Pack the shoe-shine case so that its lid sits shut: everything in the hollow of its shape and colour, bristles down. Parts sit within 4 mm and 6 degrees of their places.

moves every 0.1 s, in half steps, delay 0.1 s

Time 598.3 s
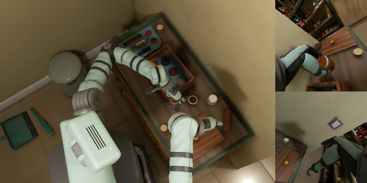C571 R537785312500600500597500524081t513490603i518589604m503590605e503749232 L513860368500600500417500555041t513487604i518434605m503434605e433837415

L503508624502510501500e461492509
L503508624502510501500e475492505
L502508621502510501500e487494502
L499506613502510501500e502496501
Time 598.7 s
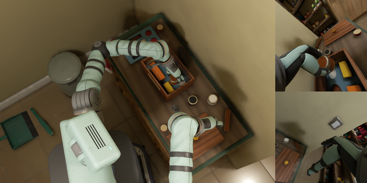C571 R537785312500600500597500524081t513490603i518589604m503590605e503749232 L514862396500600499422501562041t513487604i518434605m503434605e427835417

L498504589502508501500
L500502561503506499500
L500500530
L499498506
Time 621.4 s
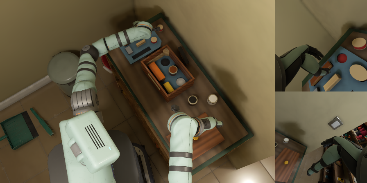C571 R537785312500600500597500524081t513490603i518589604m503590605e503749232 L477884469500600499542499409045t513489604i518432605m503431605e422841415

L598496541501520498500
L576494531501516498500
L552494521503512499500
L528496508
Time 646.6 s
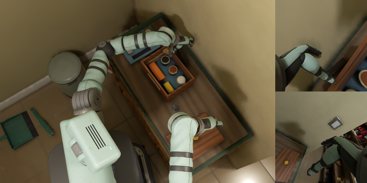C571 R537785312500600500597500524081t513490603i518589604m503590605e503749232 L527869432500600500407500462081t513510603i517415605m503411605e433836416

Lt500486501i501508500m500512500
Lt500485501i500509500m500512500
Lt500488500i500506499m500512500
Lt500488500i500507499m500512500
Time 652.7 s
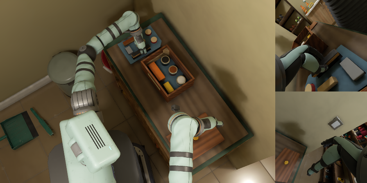C571 R537785312500600500597500524081t513490603i518589604m503590605e503749232 L472890441499600498448501586017t513476604i518446605m504446605e410841414

L497510496
L497504496
hold
hold
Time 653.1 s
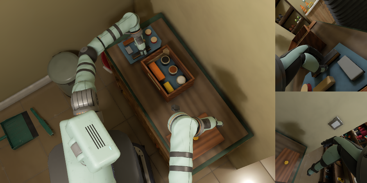C571 R537785312500600500597500524081t513490603i518589604m503590605e503749232 L472893441499600498448501586017t513476604i518446605m504446605e410843413

hold
Lt501491498i500506498m500503499
Lt501500500i500501500m500501500
Lt500501500i500499500m500499500
Lt500501500i500498500m500498500
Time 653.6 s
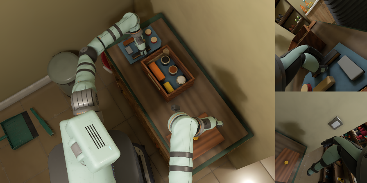C571 R537785312500600500597500524081t513490603i518589604m503590605e503749232 L472893441499600498448501586019t513477604i518446605m504446605e410843413

Lt500501500i500497500m500497500
Lt500502500
hold
Lt500501500i500498500m500499500
L499484497m500499500
L499462497e499490506
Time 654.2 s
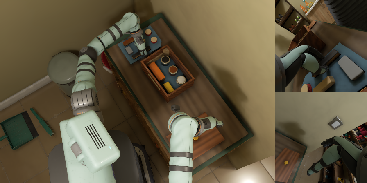C571 R537785312500600500597500524081t513490603i518589604m503590605e503749232 L472892441499600498448501586025t513480604i518442605m504442605e410842414

L494450515i499500500
L492450545503500499500i500501500
L491460559
L492476550503498499500
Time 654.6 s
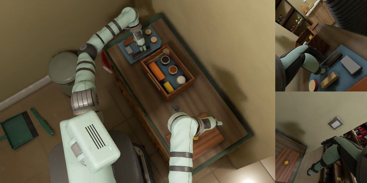C571 R537785312500600500597500524081t513490603i518589604m503590605e503749232 L471883447500600499448501586025t513480604i518442605m504442605e414836417

L494490533
L495494513503500499500
L497494501
hold
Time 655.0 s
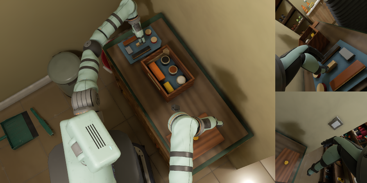C571 R537785313500600500597500524081t513490603i518589604m503590605e503749232 L470881454500600500448500585025t513480604i518442605m504442605e417834417

hold
L499518497
L499538497t500498500i500502500m500502500
L500544496t500496499i500503499
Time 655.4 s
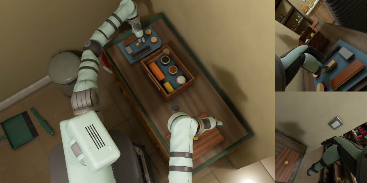C571 R537785312500600500597500524081t513490603i518589604m503590605e503749232 L470883454500600500448500585025t513480604i518442605m504442605e418835417

L498540495t500499500i500502500m500502500
L497522496t499496500i500505500m500505500
Lm500505500
Li500505500m500505500
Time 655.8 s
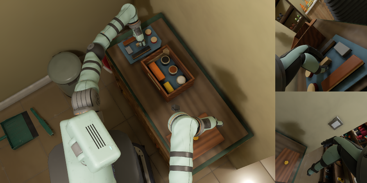C571 R537785312500600500597500524081t513490603i518589604m503590605e503749232 L470892454500600500448500585018t513476604i518446605m504446605e420839416

Lt500497500i500505500m500505500
Lt500497500i500505500m500505500
L499496497t501500500i500501499m500502499
Lt501495499i499503499
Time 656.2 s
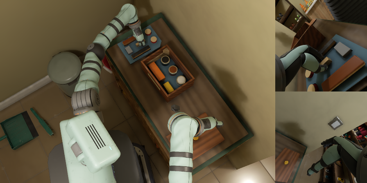C571 R537785312500600500597500524081t513490603i518589604m503590605e503749232 L470892454500600500448500585012t512474604i518450606m504450606e420839416

Lt501488496i499507497m500502498
Lt501484495i499509497m500504498
L497492496
L497472496i500510496m500505498
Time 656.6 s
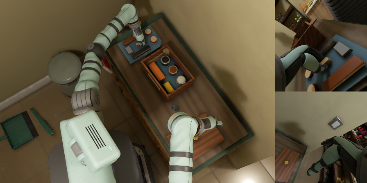C571 R537785313500600500597500524081t513490603i518589604m503590605e503749232 L470892454500600500448500585010t513473604i517451605m504450605e420839416

L499444497
L499410497
L501386494500496500500
L513390475500480500500
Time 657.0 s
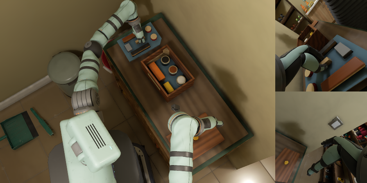C571 R537785313500600500597500524081t513490603i518589604m503590605e503749232 L470878454500600501448500585009t512473604i518451605m504450605e415831418

L529410454500462500500
L540446437498446499500
L549478429498434499500e448520486
L553494426499430497500
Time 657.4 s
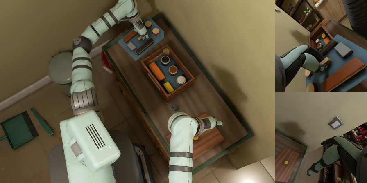C571 R537785312500600500597500524081t513490603i518589604m503590605e503749232 L477863444499600501423499564009t512473604i518452605m504450605e403829417

L554496424499430497500
L554494424499430497500
L554494424499430497500e495488502
L553494422499430497500e516480508
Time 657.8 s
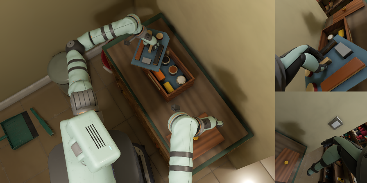C571 R537785312500600500597500524081t513490603i518589604m503590605e503749232 L489863428498600501401498516009t512473604i518452605m504450605e398828416

L555494423500432496500e537468515
L554494424500432496500e559472517
L549494429499436497500e578490514
L539492444499448497500e577502509
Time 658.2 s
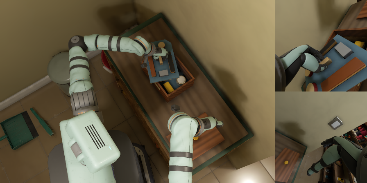C571 R537785312500600500597500524081t513490603i518589604m503590605e503749232 L500863413499600500405499470009t512473604i518452605m504450605e405823419

L528492460499464497500
L514492478499480497500
hold
hold
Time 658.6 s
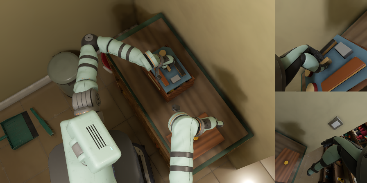C571 R537785312500600500597500524081t513490603i518589604m503590605e503749232 L507863405500600500417500444009t512473604i518452605m504450605e418824420

hold
L498506499498496499500
L500516500496492498500
L500522500
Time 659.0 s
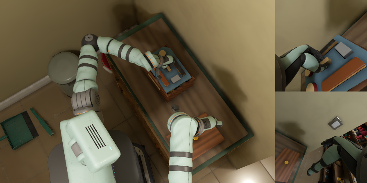C571 R537785312500600500597500524081t513490603i518589604m503590605e503749232 L507865405500600499419500442009t512473604i518452605m504450605e418826420

L498520499
L497512496
hold
hold
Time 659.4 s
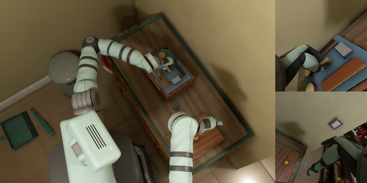C571 R537785313500600500597500524081t513490603i518589604m503590605e503749232 L507869405501600498419500441009t512473604i518452605m504450605e417828419

hold
L498508499
L498524499
L498530499498500499500
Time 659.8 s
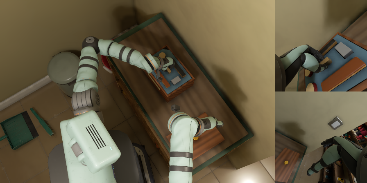C571 R537785312500600500597500524081t513490603i518589604m503590605e503749232 L507870405501600498419500441009t512473604i518452605m504450605e417829419

L498526499t502485495i499509497
L498518499
L497512496
hold
